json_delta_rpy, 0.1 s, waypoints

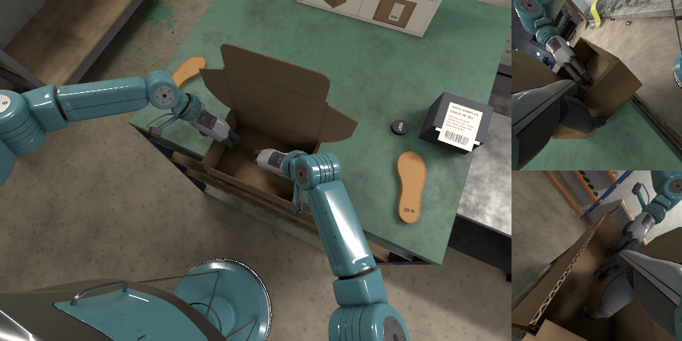R 523 -43 18, 18 0 -98, 9 100 2, 60, tips 13 8 124, 21 83 125, 4 84 125. L 536 125 26, 14 4 -99, -4 100 3, 10, tips 15 -41 123, 20 -66 123, 4 -67 123. Base. Camera 309 -159 707, 26 22 -94, 45 -89 -8

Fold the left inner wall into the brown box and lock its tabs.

{"right": {"position": {"x": -1.3, "y": -2.4, "z": -10.6}, "rotation": {"roll": 0.5, "pitch": 0.6, "yaw": 0.1}, "grip": 0.60, "thumb": {"thumb_x": 2.3, "thumb_y": 2.7, "thumb_z": 0.0}, "index": {"index_x": 0.5, "index_y": 0.4, "index_z": 0.2}, "middle": {"middle_x": 0.0, "middle_y": -0.6, "middle_z": 0.1}}, "left": {"position": {"x": 1.1, "y": -1.3, "z": -1.0}, "rotation": {"roll": -0.3, "pitch": 0.1, "yaw": -0.2}, "grip": 0.42, "thumb": {"thumb_x": 0.8, "thumb_y": 22.6, "thumb_z": -0.2}, "index": {"index_x": 1.0, "index_y": -9.1, "index_z": 2.3}, "middle": {"middle_x": 0.0, "middle_y": -7.4, "middle_z": 2.3}}, "base": {"forward": -0.4, "left": -0.5, "turn_left": 0.1}}
